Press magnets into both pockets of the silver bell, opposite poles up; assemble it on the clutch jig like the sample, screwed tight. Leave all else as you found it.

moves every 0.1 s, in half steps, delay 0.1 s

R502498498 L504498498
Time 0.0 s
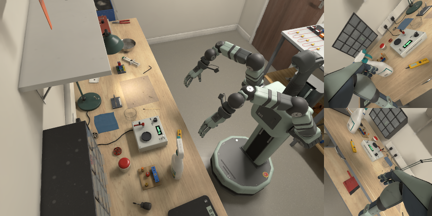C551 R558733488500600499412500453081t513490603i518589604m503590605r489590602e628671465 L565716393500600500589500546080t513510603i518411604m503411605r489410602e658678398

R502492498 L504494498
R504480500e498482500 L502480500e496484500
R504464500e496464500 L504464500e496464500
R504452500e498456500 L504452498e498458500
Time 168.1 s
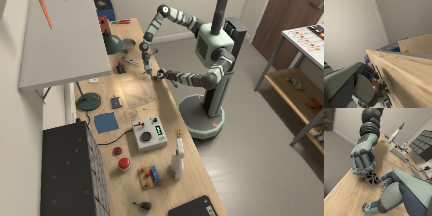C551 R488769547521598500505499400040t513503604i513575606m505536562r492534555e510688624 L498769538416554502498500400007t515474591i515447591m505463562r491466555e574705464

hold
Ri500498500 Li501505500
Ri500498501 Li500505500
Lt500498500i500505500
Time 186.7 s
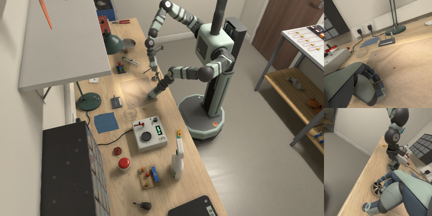C551 R498762548521598500505499400041t513503604i513576606m505536562r492534555e514681628 L486774495464589528561500579001t515470589i515450591m505463556r491465550e569697470

Lt499504501m500500505r500501504
Lm500500502r500501504
Lt500502500i500499500m500500502
Lm500500502
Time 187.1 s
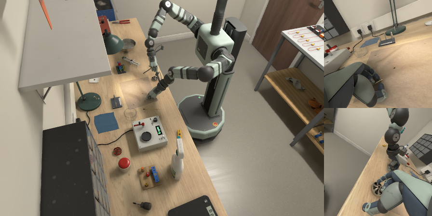C551 R498762548521598500505499400041t513503604i513576606m505536562r492534555e514681628 L486774495464589528561500579005t514474590i515447592m505464561r491466555e569697470

hold
hold
Rt500498500i501503500m500500507
Rt500493500i504508500m499507524
Rt500489500i505509500m499530539
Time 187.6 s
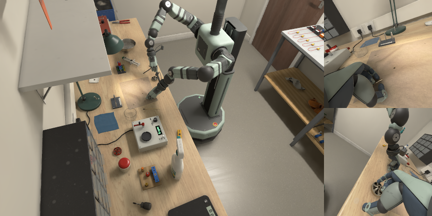C551 R498762548521598500505499400041t513503604i513577606m505536564r492534555e514681628 L486774495464589528561500579006t514474590i515447592m505464563r491466556e569697470

Rt500489499i505509499m500548534
Rt500493499i504506499m501541520
Rm501526504
Rm501513500
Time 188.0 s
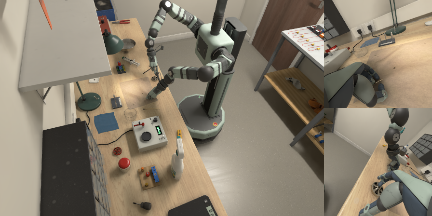C551 R498762548521598500505499400079t513491604i518588605m505577605r492534555e514681628 L486774495464589528561500579006t514474590i515447592m505464563r491466556e569697470

hold
Rt500502501i500497501m500496500
Rt500505501i500494501m500490500 L502494502
Rt500509501i500491500m500489499 L502488502
